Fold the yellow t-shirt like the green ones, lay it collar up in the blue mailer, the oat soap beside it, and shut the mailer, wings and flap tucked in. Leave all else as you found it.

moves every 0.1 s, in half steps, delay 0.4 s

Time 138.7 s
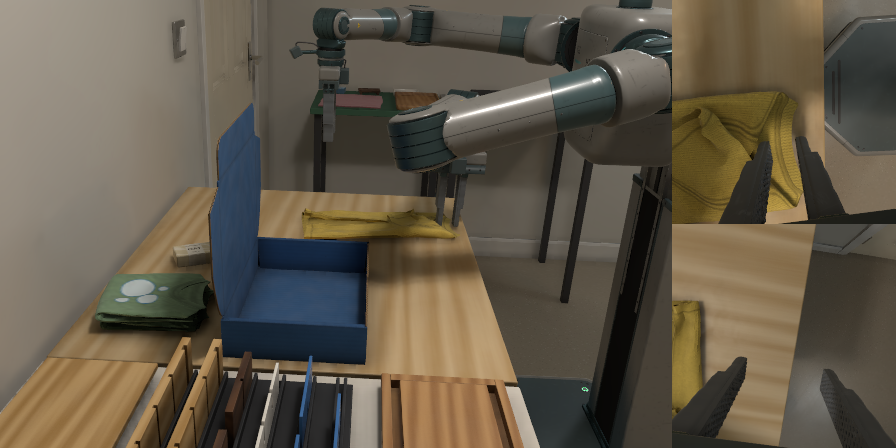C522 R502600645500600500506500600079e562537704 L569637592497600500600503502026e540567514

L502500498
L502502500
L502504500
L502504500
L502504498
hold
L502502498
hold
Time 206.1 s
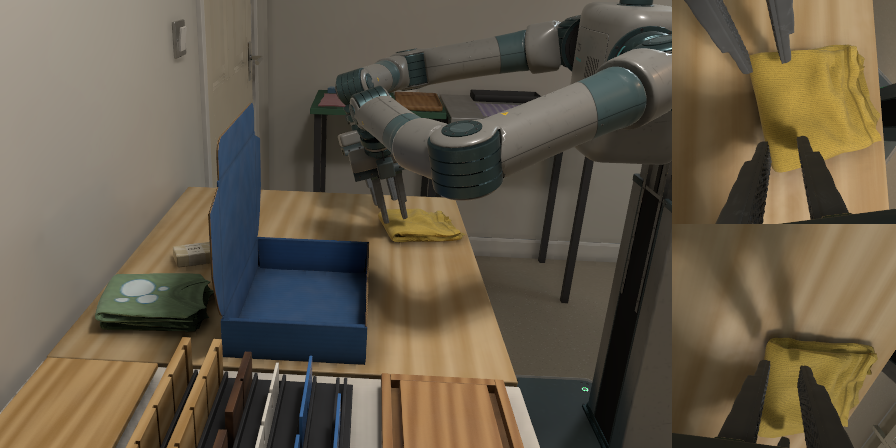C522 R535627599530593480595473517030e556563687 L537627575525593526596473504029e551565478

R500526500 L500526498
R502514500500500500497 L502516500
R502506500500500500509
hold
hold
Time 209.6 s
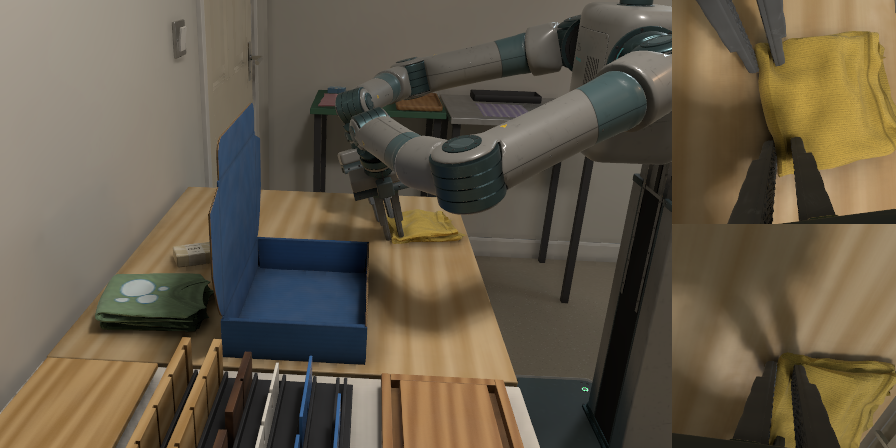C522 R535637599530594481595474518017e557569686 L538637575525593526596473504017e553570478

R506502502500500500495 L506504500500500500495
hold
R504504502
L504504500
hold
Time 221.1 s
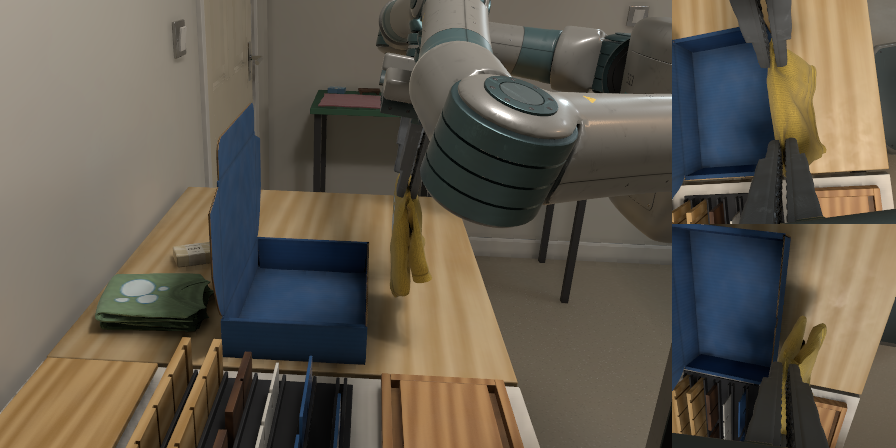C522 R530577497484596477598514490005e540531594 L528577472487596524599514497005e533533374

hold
hold
hold
hold
hold
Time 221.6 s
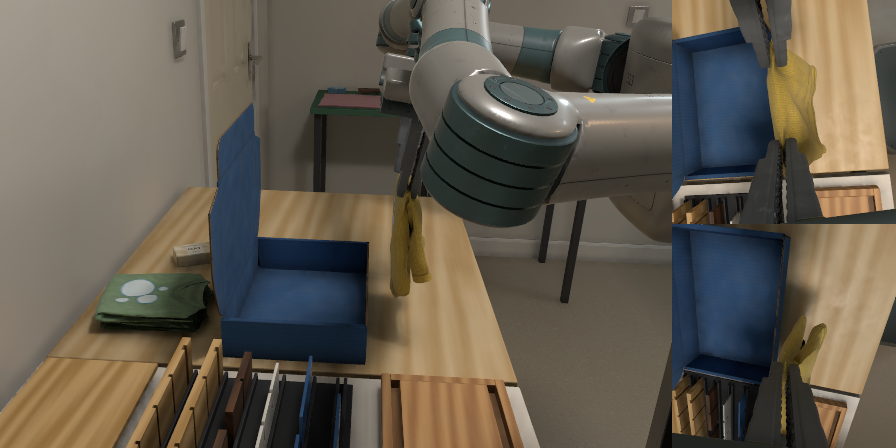C522 R530577497484596477598514490005e540531594 L528577472487596524599514497005e533533374

hold
hold
hold
hold
hold
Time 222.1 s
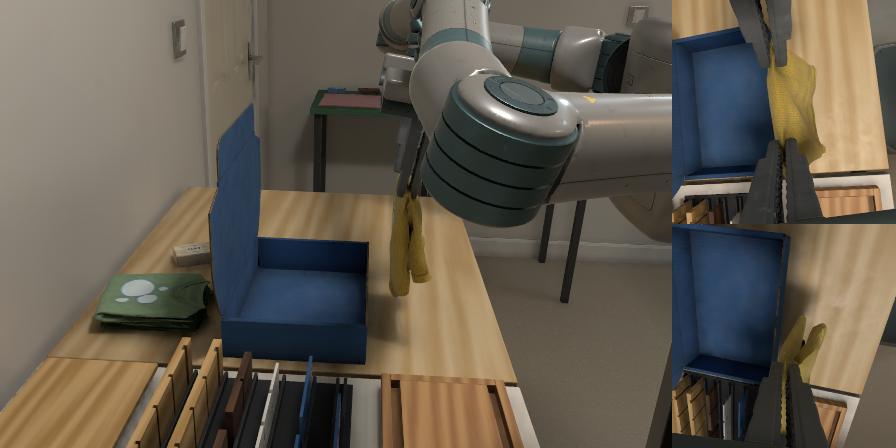C522 R530577497484596477598514490005e540531594 L528577472487596524599514497005e533533374

R496498500 L496498500500500502500
R488498501500500502500 L488498501
R474498500500502506500 L474498500500498506500
R460498501501502508500 L460498501501498508500
R446498500501504512500 L446498500501498512500
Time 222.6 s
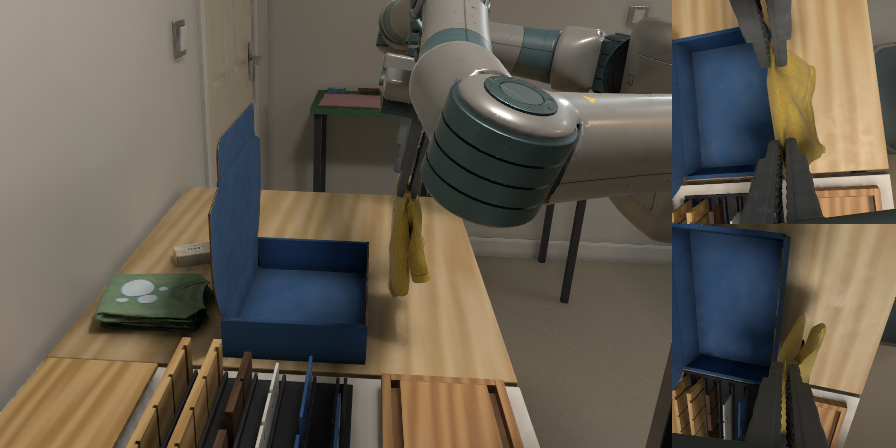C522 R530577497484596477598514490005e540531594 L528577472487596524599514497005e533533374

R436498500501504514500 L436498500501496512500
R432498501501504514500 L432498499501496514500
R430498501501504514500 L430498499501496514500
R428498501501504514500 L430498499501496516500
R428498501501502516500 L428496501501496516500
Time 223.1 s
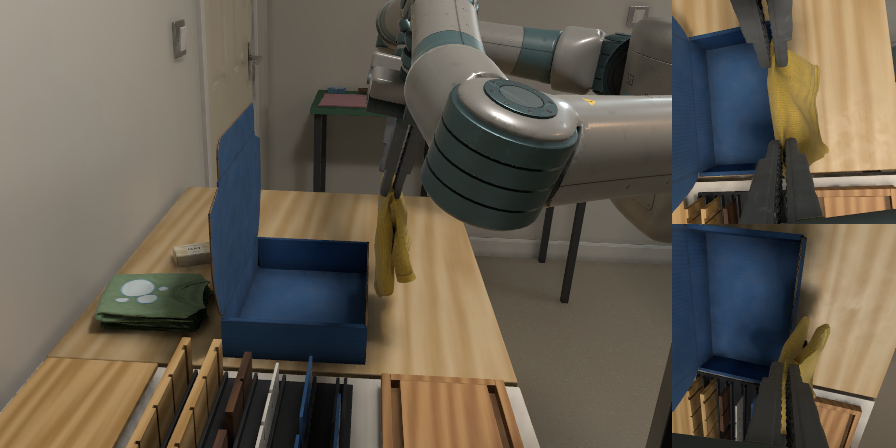C522 R522577497480595478598518489005e539531594 L521577472483595524598518497005e533533374

R428498501501502516500 L428496501501496516500
R428496503501504516500 L428496501501496514500
R428496503501504514500 L428498499501496514500
R428496501501504514500 L428498499501496514500
R430500501501504514500 L430500501501496516500
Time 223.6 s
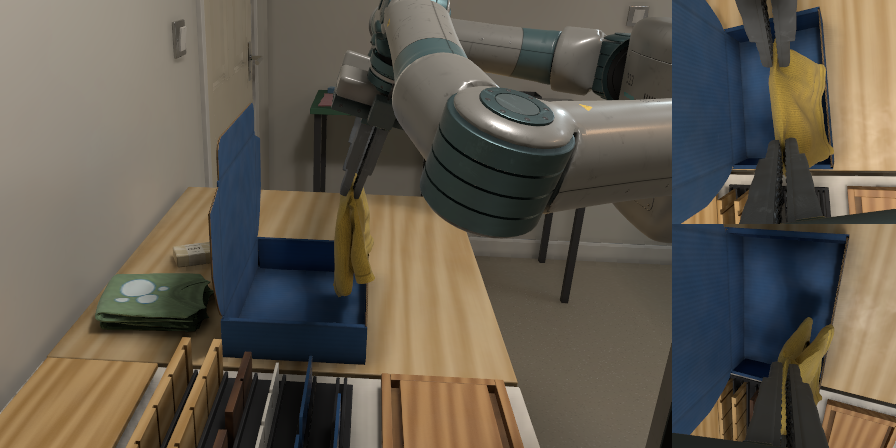C522 R507577497470593479595527487005e539532593 L506577472473593524596527500005e533535374

R432504501501504516500 L432504501501496516500
R436510502501504518500 L436510502501496518500
R440516504501504518500 L440516504501496518500e496514506
R442520506501504518500 L440518504501496518500
R442520506499504518500 L442520504501496518500
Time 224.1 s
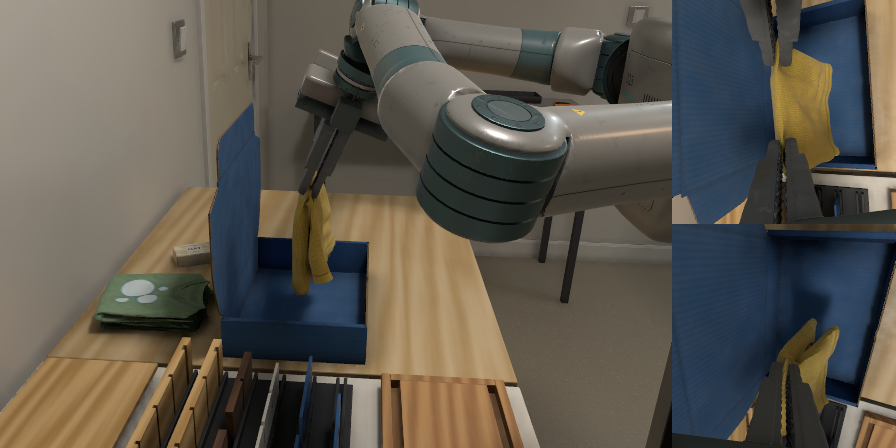C522 R492577497462590481592536485005e538533591 L491577472464590524593536503005e532536375

R446524506499504518500 L446524504501496518500
R450530505501504516500 L452530503501496516500
R460540503501504514500 L460540503501498514500
R468546502501502510500 L468546502501498512500
R476548502501502508500e500532498 L476548502501498510500
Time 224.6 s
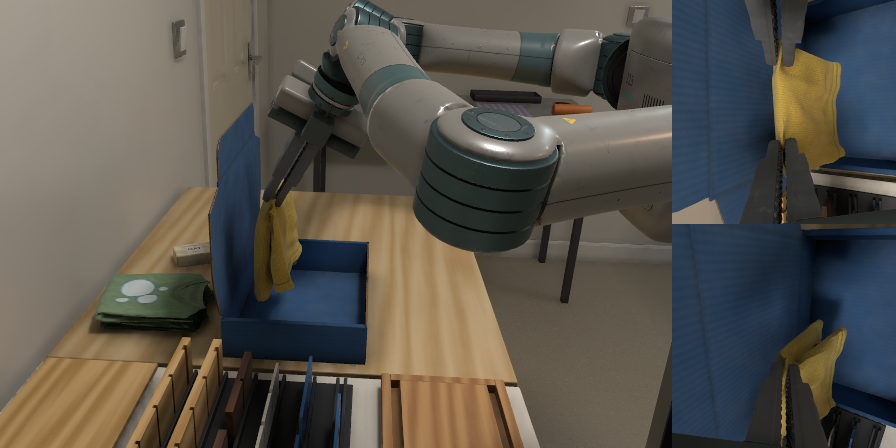C522 R480581498451585482587547483005e537537589 L478581472454585524588546506005e532539376

R482544503500502506500e500524498 L480544501
R486532503500500506500e500518498 L486534501500498506500
R492522503500500504500e500516498 L492522501
L496510502
hold
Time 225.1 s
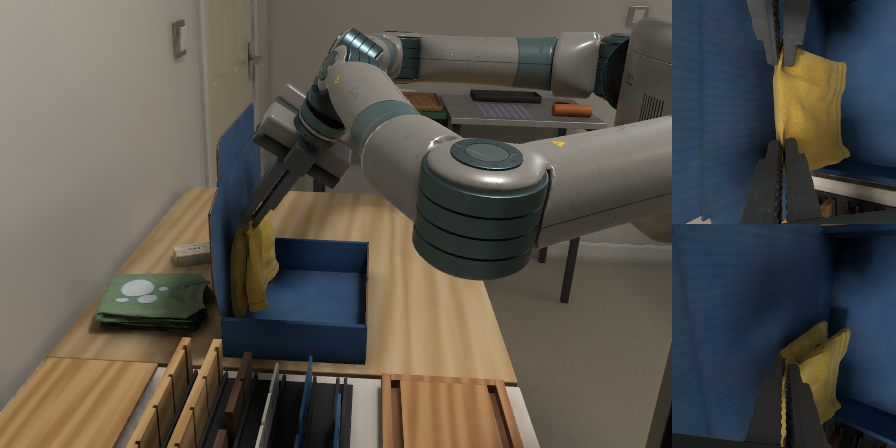C522 R472590498444581484583553481005e537543589 L470589473446581523584553507005e532546377

hold
hold
hold
R502498500
hold
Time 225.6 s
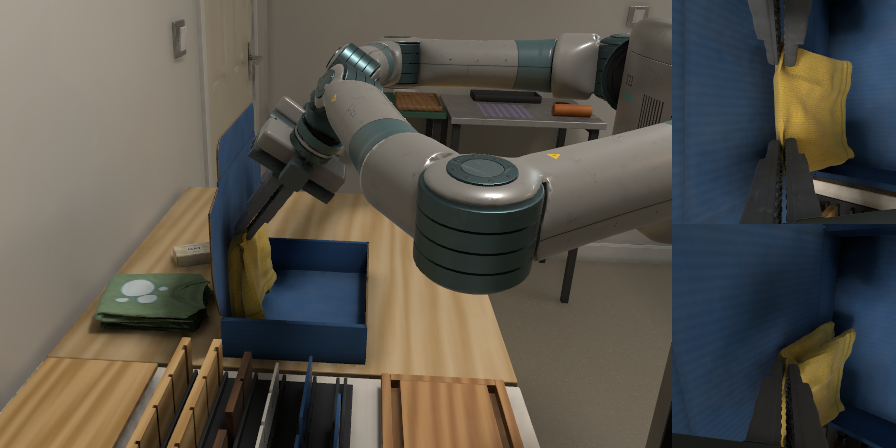C522 R470593498442580484582555481005e537545589 L468594473445580523583555508005e532549377

hold
hold
hold
hold
hold
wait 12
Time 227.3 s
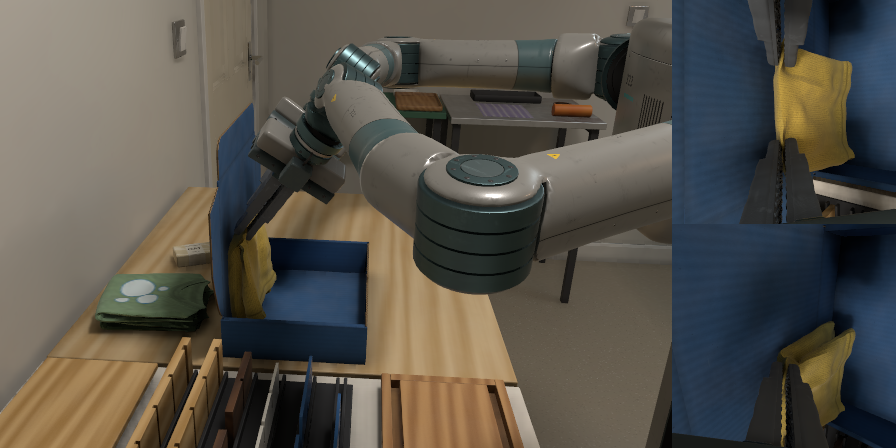C522 R470594498443580484582555481005e537545589 L468594473445580523583555508005e532549378

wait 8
R502500502 L502500500
R502504502 L502502500
R500508502 L502508500
R498514500 L500514500
R498518500 L498520500
R498524500 L498522500
R500524500 L500524500
R504524502 L502524500
R508524501 L506524500
R512524501 L510524499
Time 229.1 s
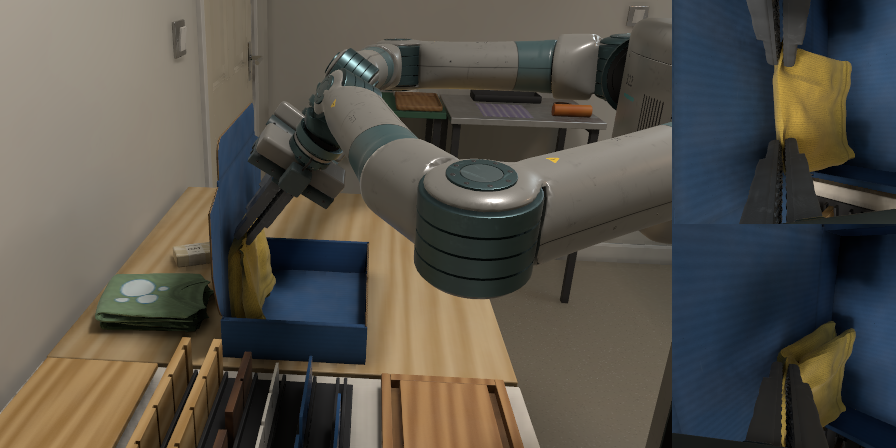C522 R469596498443580484582555481005e537547589 L468596473445580523583555508005e532551377

R514524499 L514524499
R514522499 L516524499
R516522499 L518524501
R518524501 L520524501
R522524501 L520522501
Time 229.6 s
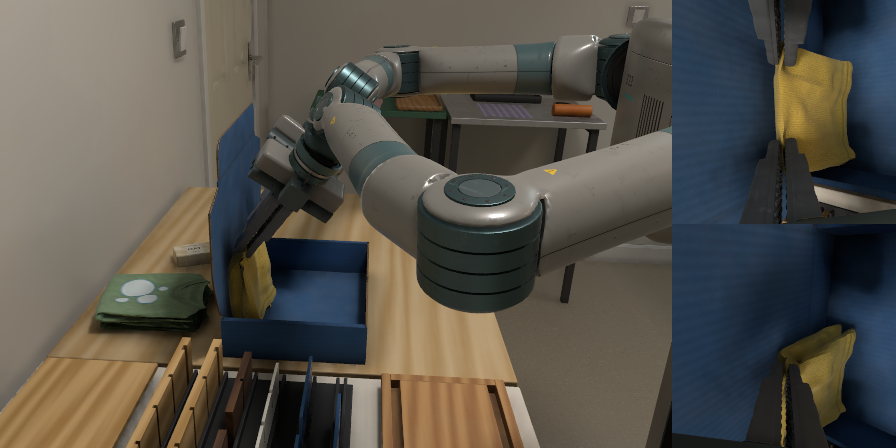C522 R470601498443580484582555481005e537550589 L468601473445580523583555508005e532554377

R524522500 L522522499
R524520500 L524520498
R526520498 L526520498
R528520498 L528518498
R526518498 L528518498
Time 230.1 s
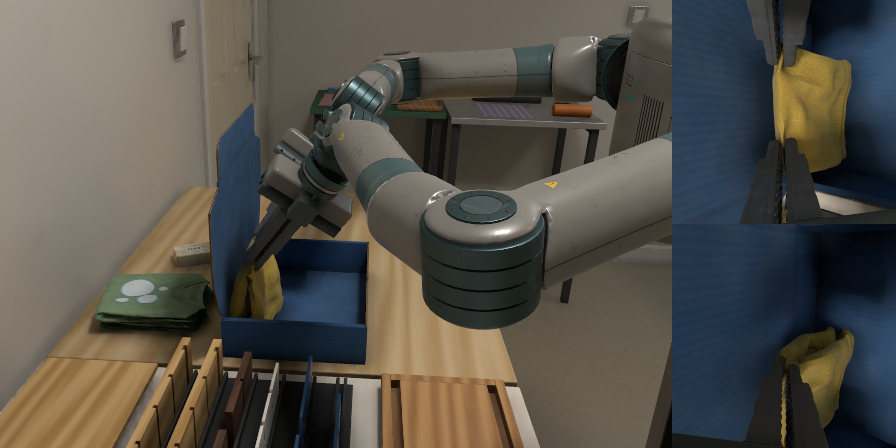C522 R473606498442580484582555481005e538554589 L471607473445580523583555508005e533557376

R524520498 L524520498e504508498
R522520499500500502500 L522522501
R520522501 L520524501500500502500
R520524501 L518522499
R518522501500502502500 L516520499
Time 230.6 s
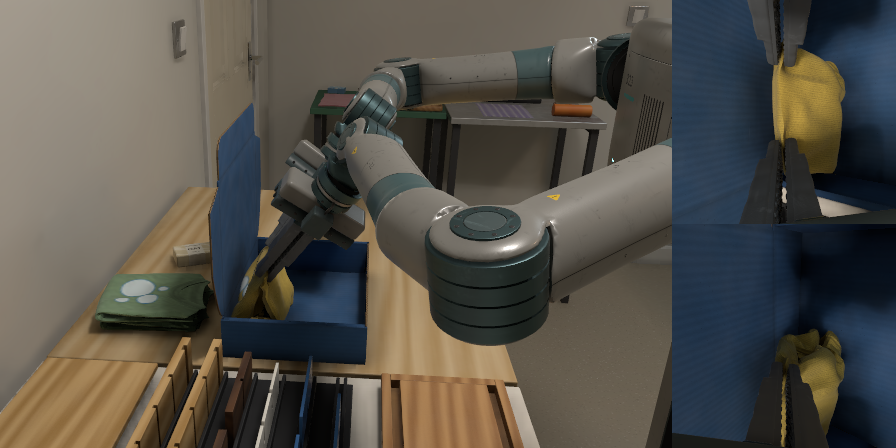C522 R478611498442580484582555481005e539557590 L476611473445580523583555508005e535560375

R516518499 L516518499500498502500
R512514499500502502500 L512514499
R508510499500500502500 L510510499
L506504500500500502500
hold
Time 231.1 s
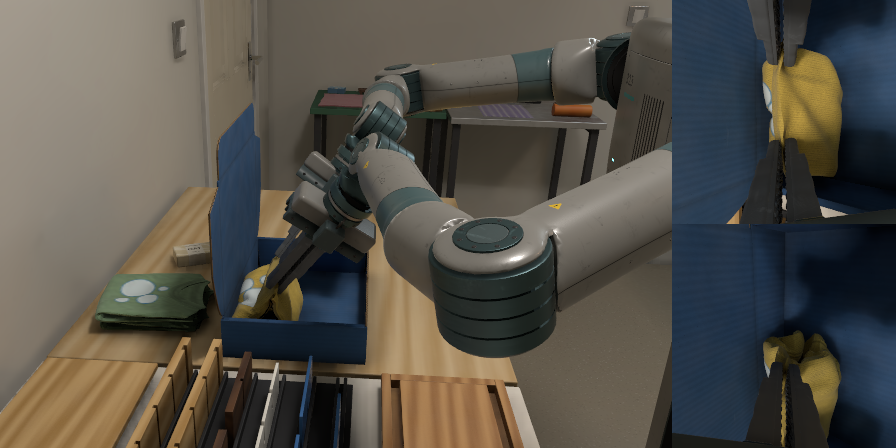C522 R481616497442580484581556481005e540561591 L480616472444580523583555508005e536563374

hold
hold
R506498500 L506498502
R512498501500500502500 L510498501
R520498501 L520500499500500502500
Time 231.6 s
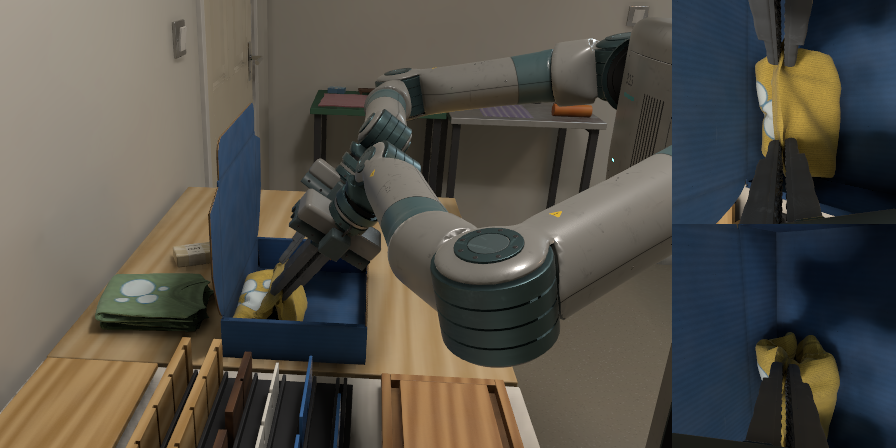C522 R483618497441579485580556481005e540562590 L481618472444579523582556509005e537565374

R528500500 L528500498
R536500498500502504500 L536502498500500504500
R542502497 L540502499
R542508497500502504500 L542506497498498504500
R542512499e504514500 L542510497
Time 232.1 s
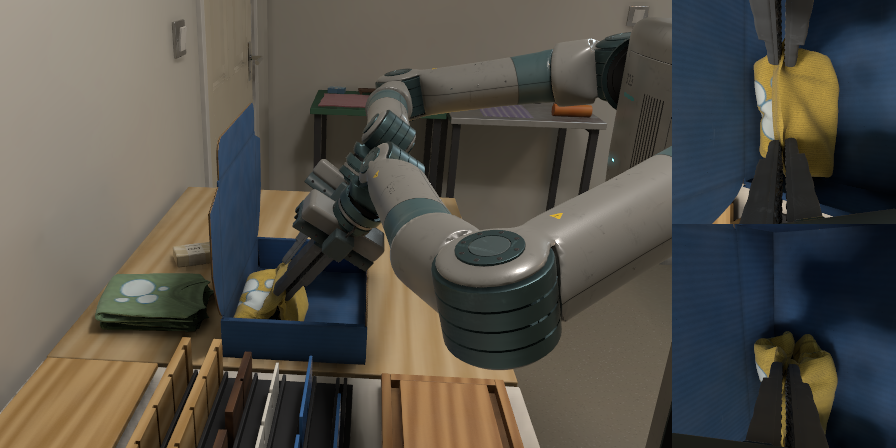C522 R485618497441579484580557481005e540563591 L483618472443579523582556509005e537565373

R540516499500500504500e504514500 L538514497500498504500
R536514500 L536514500
R528512498 L528512500
R520508499 L520508499500500502500
L512504499
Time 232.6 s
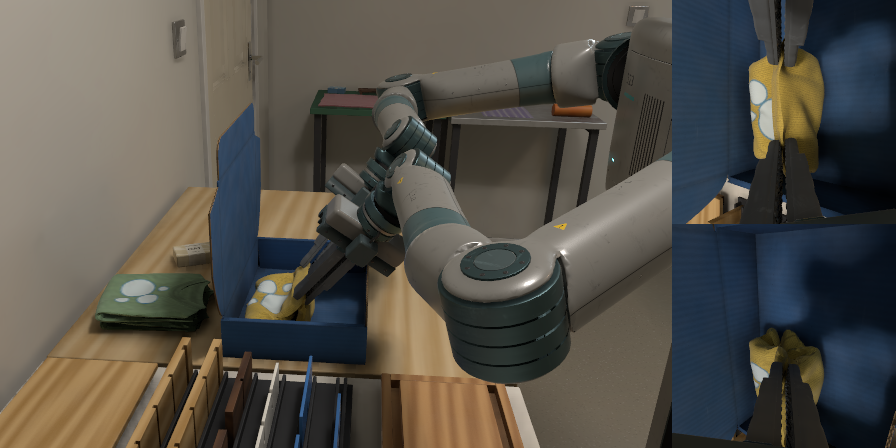C522 R492620497439578485579558481005e541565591 L491620472441578523581558509005e538568372

hold
hold
hold
R506498502500502502500 L506498500
R512496501 L512496499500500502500
